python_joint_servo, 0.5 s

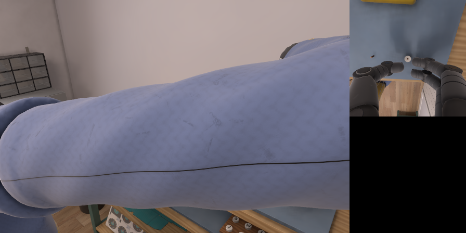R joints 136 68 -137 114 -80 13 -138, 623 -532 47, 0 1 -100, -2 -100 -1, 15, tips 0 -20 158, 15 18 160, -15 18 160. Torso joints 568. Base. Camera 29 -657 506, 69 61 -39, 65 -76 -3
arm.servo_j([2.365, 1.189, -2.394, 1.992, -1.391, 0.221, -2.417])
arm.gripper.move(0.015)
arm.move_thumb(0.000, -0.020, 0.158)
arm.move_index(0.015, 0.018, 0.160)
arm.move_middle(-0.015, 0.018, 0.160)
torso.move(0.568)
base.move(0.000, 0.000, 0.000)

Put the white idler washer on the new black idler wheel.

arm.servo_j([2.328, 1.190, -2.395, 1.993, -1.362, 0.195, -2.411])
arm.gripper.move(0.016)
arm.move_thumb(0.000, -0.020, 0.159)
